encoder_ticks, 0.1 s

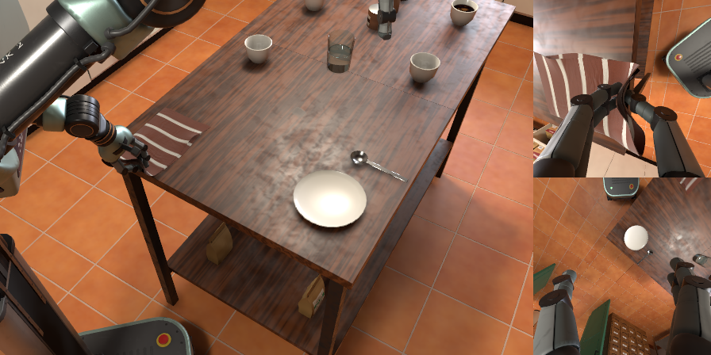R joints 110 -20 6 8 -115 -68, 622 -15 591, 0 0 -100, 0 100 0, 126, tips 0 -75 146, 12 74 147, -12 74 147. L joints -51 1 124 -13 -54 51, 211 287 26, 33 19 -92, -66 -65 -37, 0, tips 0 10 147, 12 -6 148, -12 -8 148. Torso joints 941. Camera 357 -608 951, 13 64 -76, 98 -21 -1
3303,1816,2111,2135,745,1279,126,0,-75,146,12,74,147,-12,74,147,1469,2061,3456,1895,1432,2625,0,0,10,147,12,-6,148,-12,-8,148,941

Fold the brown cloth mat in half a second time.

3304,1816,2110,2135,745,1279,126,0,-75,146,12,74,147,-12,74,147,1494,2147,3490,2000,1330,2647,0,0,-8,139,12,6,142,-12,6,142,941
